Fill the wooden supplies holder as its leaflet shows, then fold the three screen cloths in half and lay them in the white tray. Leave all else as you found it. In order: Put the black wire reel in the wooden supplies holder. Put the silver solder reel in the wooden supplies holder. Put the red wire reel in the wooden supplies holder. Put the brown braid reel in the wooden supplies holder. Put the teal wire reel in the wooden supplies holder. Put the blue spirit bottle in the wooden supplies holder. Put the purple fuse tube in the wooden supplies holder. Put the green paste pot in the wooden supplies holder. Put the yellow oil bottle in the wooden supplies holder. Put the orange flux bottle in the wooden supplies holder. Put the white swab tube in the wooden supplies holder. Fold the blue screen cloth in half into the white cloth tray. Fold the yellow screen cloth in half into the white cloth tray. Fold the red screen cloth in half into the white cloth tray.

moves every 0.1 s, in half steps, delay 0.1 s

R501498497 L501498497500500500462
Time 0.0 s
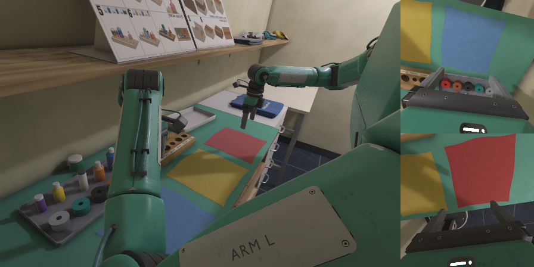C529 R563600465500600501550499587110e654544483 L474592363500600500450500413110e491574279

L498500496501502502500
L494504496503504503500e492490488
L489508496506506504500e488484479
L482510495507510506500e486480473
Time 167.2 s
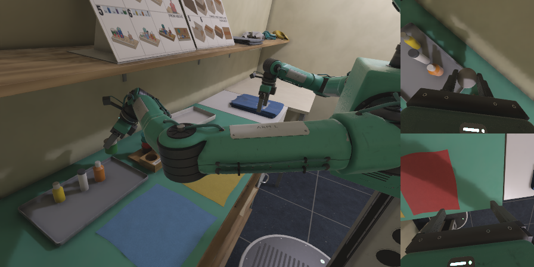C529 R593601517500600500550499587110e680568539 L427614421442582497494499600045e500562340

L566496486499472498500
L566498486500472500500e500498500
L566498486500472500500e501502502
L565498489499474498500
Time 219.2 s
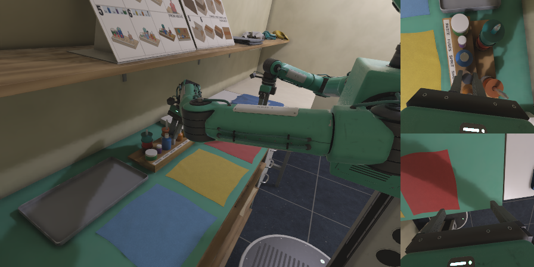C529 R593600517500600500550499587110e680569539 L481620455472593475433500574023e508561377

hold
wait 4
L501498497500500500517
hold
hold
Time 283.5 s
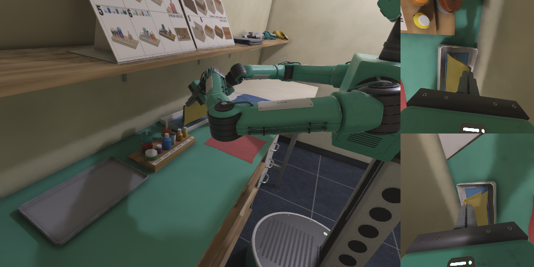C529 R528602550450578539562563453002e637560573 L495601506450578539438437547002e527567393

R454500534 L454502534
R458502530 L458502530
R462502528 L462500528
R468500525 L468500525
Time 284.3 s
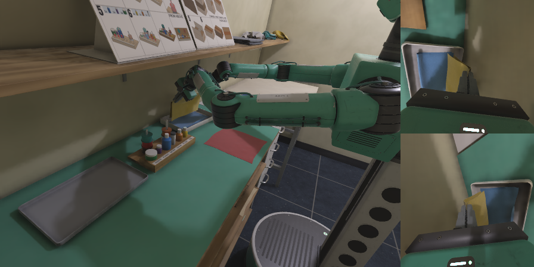C529 R510603564449577539561564453002e628560567 L476602520450577539439436547002e530564408

R481498515 L481500515
R481498515 L482500514
R484500514 L483498512
R486500508 L487496510
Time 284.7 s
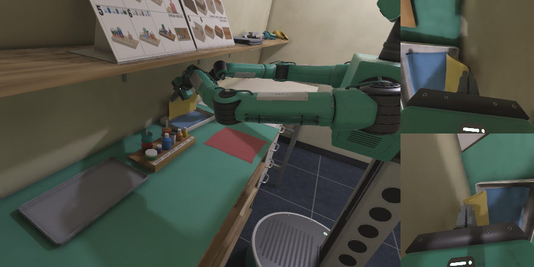C529 R505604567449577539561564453002e625560564 L472603523450577539439436547002e532563414

R490498507 L490496507
hold
L500498500
hold
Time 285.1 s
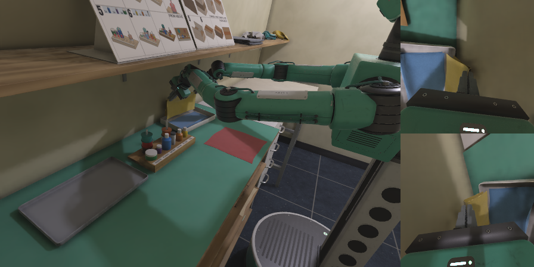C529 R503604569449577539561564453002e623560563 L469603525450577539439436547002e533563417

hold
hold
hold
R501498497 L503498497
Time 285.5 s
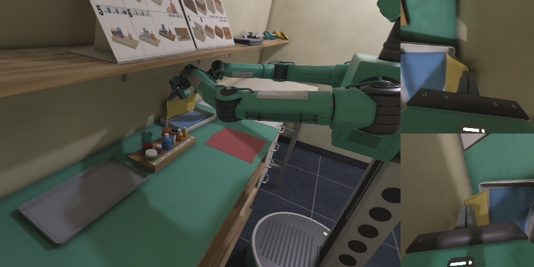C529 R503604569449577539561564453002e623560563 L469603525450577539439436547002e533563417

R503498497 L502498495
hold
hold
hold
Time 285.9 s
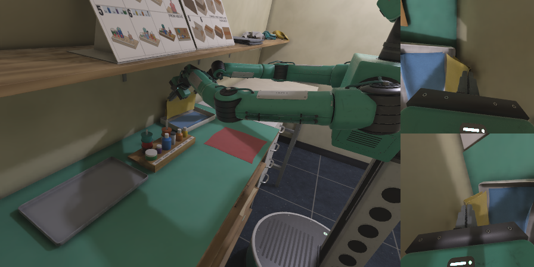C529 R503604569449577539561564453002e623560563 L469603525450577539439436547002e533563417

hold
hold
hold
hold
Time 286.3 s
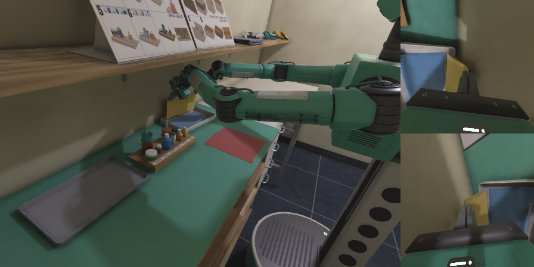C529 R503604569449577539561564453002e623560563 L469603525450577539439436547002e533563417

hold
hold
hold
hold
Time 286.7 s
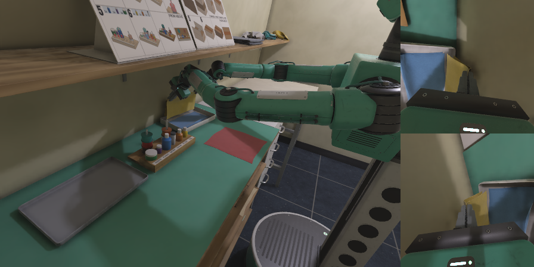C529 R503604569449577539561564453002e623560563 L469603525450577539439436547002e533563417

R501498497
hold
hold
hold
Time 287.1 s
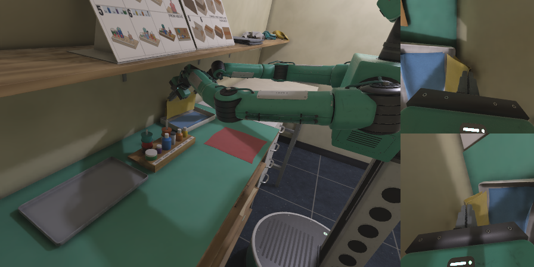C529 R503604569449577539561564453002e623560563 L469603525450577539439436547002e533563417

hold
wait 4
R504500498 L503504497499500503500
R505506498 L505510496
R506512495503500501500 L506516495
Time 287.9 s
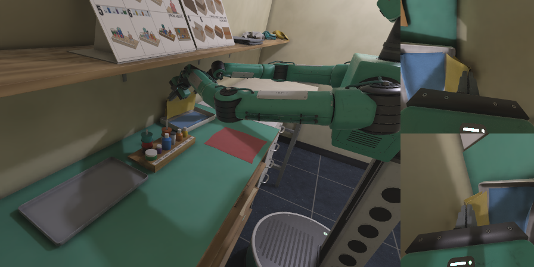C529 R503604569449577539561564453002e623560563 L469603525449577539439436547002e533563417

R508516494 L508516494
R511516491 L511516491
R515514489 L515514489
R517512488 L518512486
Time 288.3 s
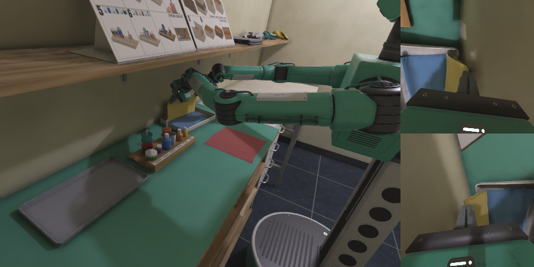C529 R504608568449576539561565454002e624562564 L471607524449577539440436547002e533565415

R518510487 L519510485
R518510486 L518510486
R519508485 L518510486e497504488
R518510487 L518512486
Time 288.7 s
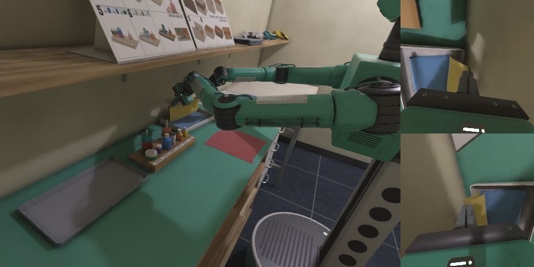C529 R508610565449576539561565454002e627563565 L474610522449576539440436547002e532568411

R518512487 L518510486
R518514486499500498500 L518514486499500498500
R516516486 L516514486
R516516486 L516516486499500498500
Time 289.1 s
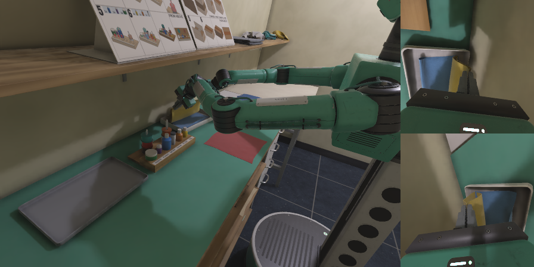C529 R511613563449577539561564454002e629565566 L477613519449577539439436547002e531569407

R517514488497500499500 L517514488
R517514488 L517514488499500498500
R517514488499500498500 L518516487
R516516486 L516516486497500499500
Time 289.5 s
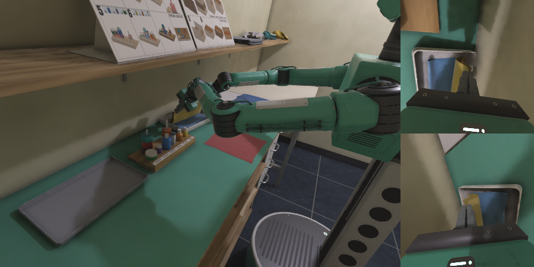C529 R514617561450578538561563453002e630567567 L480616517450578538438437547002e531571405

R517514488499500498500 L516516486
R517516488 L517514488499500498500
R517514488499500498500 L517516488
R515516489499500498500 L515514489499500498500
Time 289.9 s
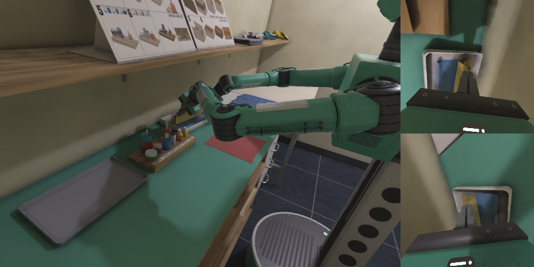C529 R517621558451578538562562452002e632568567 L484620514451579537438438548002e531573402

R515516489 L514516487
R515518489497500499500 L514516487499500498500
R517516488 L517518488499500498500
R517516488499500498500 L517516488497500497500
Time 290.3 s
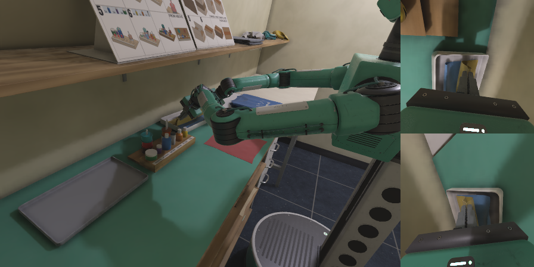C529 R520624556452579537563561452002e633570568 L486624512452579537437439549002e531575400

R515516489498500496500 L515518489
R515516489 L515516489499500498500
R513516490498500496500 L515516489499500498500
R513514490 L511512491499500498500
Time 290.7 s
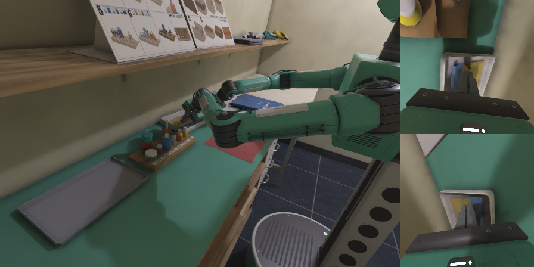C529 R523628554453581536564559451002e635572568 L489628510453581536436441549002e531577398

R509510491 L508510492499500498500
L505504496499500498500
L504500498
hold
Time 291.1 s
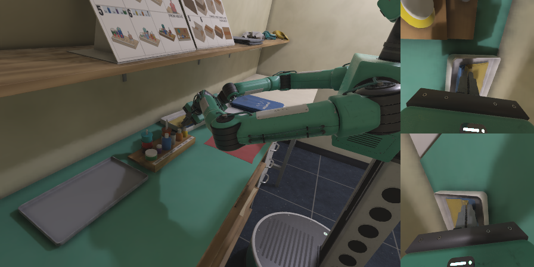C529 R524631552454581536565558451002e635573568 L491630508454582535435442550002e532578397

hold
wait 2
R502498499500500500513 L501498497500500500513
hold
hold
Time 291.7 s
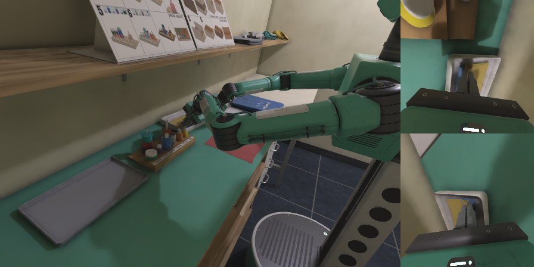C529 R524631552454581535565558451002e635573568 L491630509454582535435443550012e532578398

hold
hold
hold
R503494497498502501500 L504494498
R505490496 L506488495
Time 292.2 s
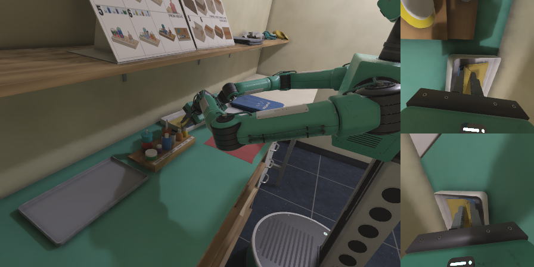C529 R524631553454581535565558451015e635573568 L491630508454582535435443550015e532578397

R508486494 L508484494
R510484493 L508484494
R509484491 L508484494
R508484494 L508482494
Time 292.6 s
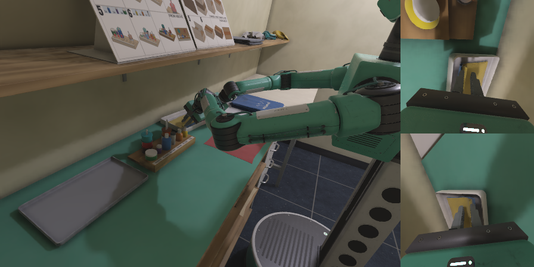C529 R526628552454582535564558450015e636572568 L492627507454582535435443550015e531577396

R508482494 L510482493
R510480493 L510480493
R512478492499500498500 L512478492e494486496
R513474490498500496500 L511474491499500498500
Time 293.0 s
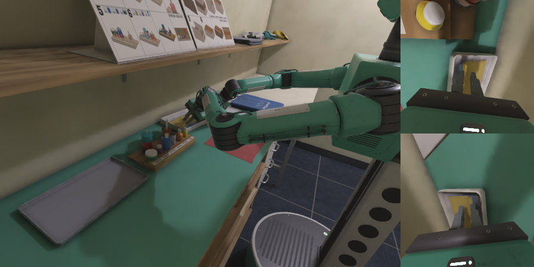C529 R527625550454582535564558450015e637571569 L494624506454582535435443550015e531576395

R513468490498500495500 L514470487496500495500
R514464487495500494500 L517464488495500494500
R516464486495500494500 L517464488495500494500
R517468488495500494500 L515468489495500494500
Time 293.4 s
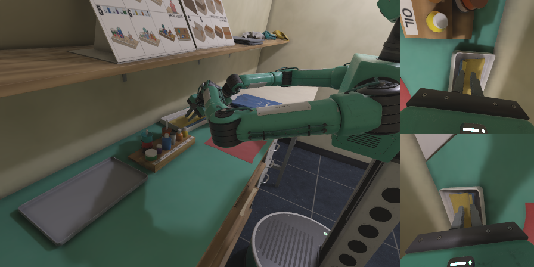C529 R530619548457584533566554448015e637568571 L496618504457584533433446551015e529573393

R513472490496500495500 L513472490495500494500
R511476491496500495500 L512474492
R508482494 L508482494498500496500
R507486497498500496500 L506488495
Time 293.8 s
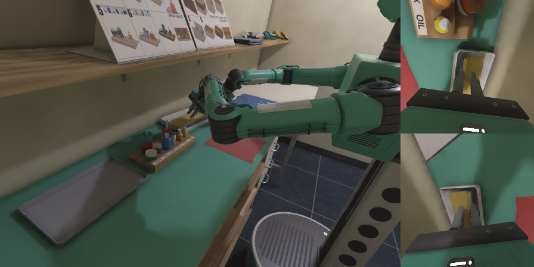C529 R532614546460587530568550447015e637565571 L499613503460586531432450553015e528570393

L503492497
hold
R501498497
hold
R504498498500500500535 L503498497499500498535
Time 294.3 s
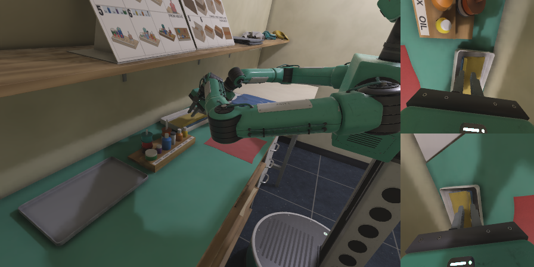C529 R533613546462587530569549446015e637565572 L499611502461587530431451553015e528569393

R506498495 L506498495
R509498491499500498500 L511498491497498497500
R514498487496498495500 L518498486496498495500
R519498483495498494500 L520498482496498495500
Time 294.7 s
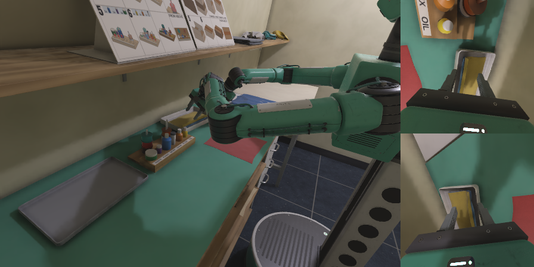C529 R533613545462588530569548446051e637565572 L500611502462587530431452553050e528569392

R526498480495498494500 L527500477495498494500
R530500474494498492500 L532500473493498490500
R534500469492498488500 L538500468492498488500
R537500466492496486500 L543500463492498488500
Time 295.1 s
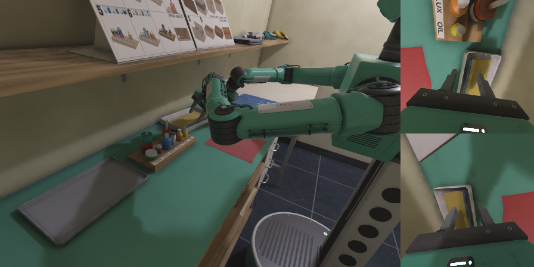C529 R537613542465590526572543446050e638565572 L504612498465590526428457554050e527569390

R544500461492496486500 L547500459492498486500
R548500456489496485500 L553500457488496483500
R554500454487496482500 L559500452487496482500e499498483
R557500451487496480500 L564500447487496482500e499498478
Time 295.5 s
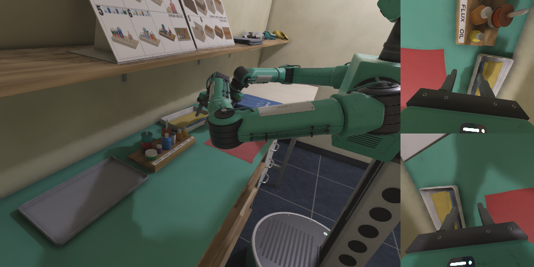C529 R547613533475595518577531445050e639565573 L515612489475595518422469555050e527570386

R563500445487496480500 L568500441487496480500
R566502442487496480500 L572500440486494478500
R564506447487496482500 L571502442487496480500
R559508452489496485500 L567508448488496483500
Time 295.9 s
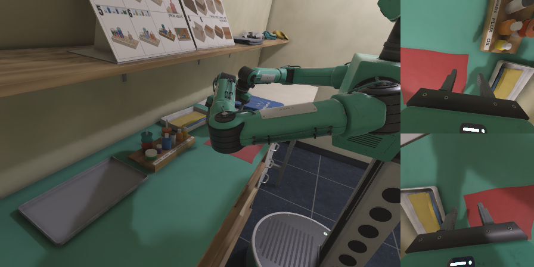C529 R557613524486599510582517445050e640566573 L526613478486599510418483555050e527570380

R554512458492496488500 L560514453490496487500
R549516463494496492500 L555516460493496490500
R542520470497498493500 L546518466495498494500
R535522476498498495500 L540520471498498495500
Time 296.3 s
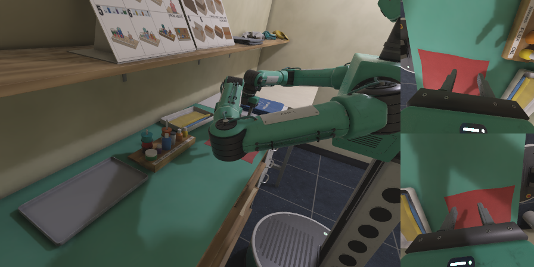C529 R569616514496600503584505447050e642569573 L539615468496600502415496553050e528573375

R527522481498498496500 L530522478
R520522487 L521522484498500496500
R509520491499500498500 L513522490
R505520496 L508522494
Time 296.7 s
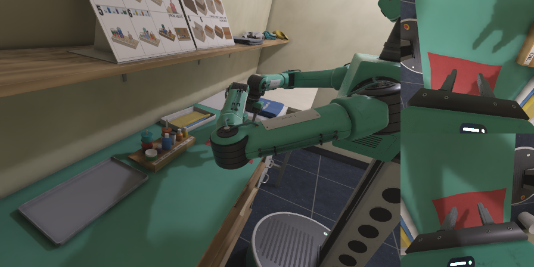C529 R576621509499600501585501448050e643572573 L547620462500600500415500552050e530576372

R502518499 L504518498
R502514499 L502512499
L502506499
hold
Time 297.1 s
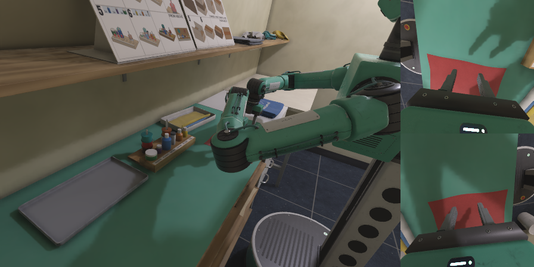C529 R576625509500600500585500448050e644574572 L547624462500600500415500552050e530578371

hold
R503504501 L502504499
R503510501 L501510502
R503516501 L501518502
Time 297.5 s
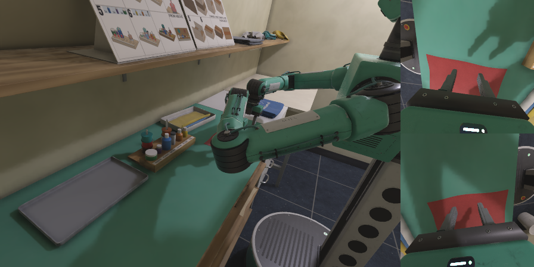C529 R576626509500600500585500448050e644574572 L547625462500600500415500552050e530578371

R503520501 L503522501501498502500
R503526503 L502526499e502504504
R503528503 L503528501e502506504
R503526501 L500528500
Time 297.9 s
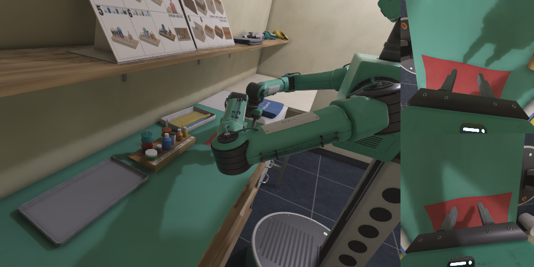C529 R576631510500600500585500448050e645576572 L547630462500600500414500552050e531580371

R502524499498500501500 L502526499500500500500
R502518499 L499518498
R502514499 L502514499
R502506499
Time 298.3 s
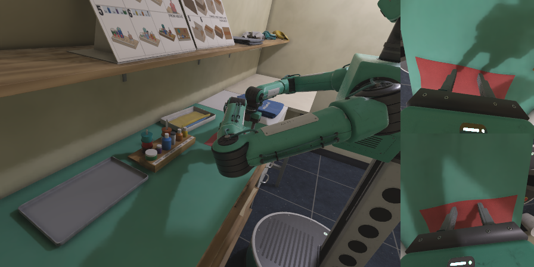C529 R576636510500600500585500448050e646579572 L547635462500600500414500552050e532582371

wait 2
L502498499
R502500499 L502500499
R502504499 L502504499
R502506499 L502506499
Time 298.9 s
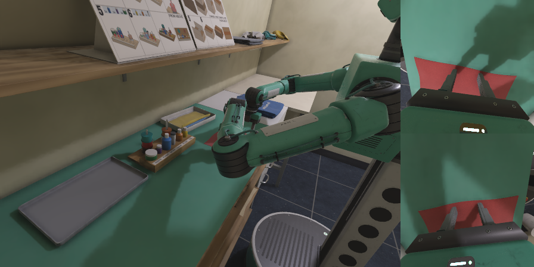C529 R577637510500600500585500448050e646579571 L547636462500600500414500552050e532582371

R500504500 L502504499
R500504500 L502504499
R502504499 L502504499
R502506499 L502504499
